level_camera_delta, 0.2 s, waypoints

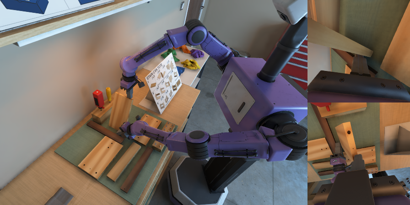R -82 635 692, 1 100 1, 48 -2 88, 0. L -137 845 581, -63 71 33, 62 71 -34, 0. Base. Camera 874, 6 70 71, 100 -9 0

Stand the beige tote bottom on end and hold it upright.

R481493467499500501500 L507491498501501499500
